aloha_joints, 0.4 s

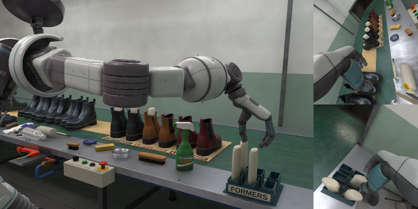R joints 147 98 -118 98 55 -80 82, 555 -809 964, 7 9 -99, 22 -97 -8, 43, tips 22 26 153, 30 89 154, 6 89 154. L joints 117 116 -81 128 108 -57 -44, 444 539 1062, 20 17 -96, -67 74 -1, 60, tips 21 -17 153, 30 -98 155, 6 -98 154. Torso joints 423. Base. Camera -403 -1236 1253, 71 68 -16, 69 -72 1
[2.049, 2.020, -1.422, 2.226, 1.879, -1.002, -0.765, 0.51, 0.021, -0.017, 0.153, 0.030, -0.098, 0.155, 0.006, -0.098, 0.154, 2.563, 1.711, -2.068, 1.704, 0.957, -1.394, 1.438, 0.36, 0.022, 0.026, 0.153, 0.030, 0.089, 0.154, 0.006, 0.089, 0.154, 0.423, 0.000, 0.000, 0.000]

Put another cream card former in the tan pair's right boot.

[2.050, 2.020, -1.422, 2.226, 1.879, -1.002, -0.766, 0.51, 0.021, -0.017, 0.153, 0.030, -0.098, 0.155, 0.006, -0.098, 0.154, 2.493, 1.687, -2.112, 1.672, 0.950, -1.291, 1.494, 0.25, 0.022, 0.035, 0.152, 0.030, 0.081, 0.154, 0.006, 0.082, 0.154, 0.423, 0.000, 0.000, 0.000]
